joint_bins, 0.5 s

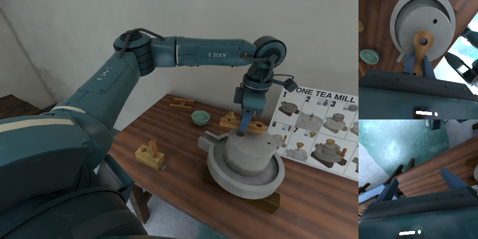R joints -7 109 26 121 -64 95 -142, 328 -351 310, 0 0 -100, 0 100 0, 110. L joints 104 36 -97 92 -78 91 -9, 492 157 239, 0 0 -100, -90 -43 0, 20. Torso joints 400. Base. Head 42 38. Camera 93 58 541, 58 53 -62, 68 -74 0

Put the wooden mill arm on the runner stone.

128 128 128 128 128 128 128 255 120 45 133 52 130 129 108 20 128 128 128 128 128 128
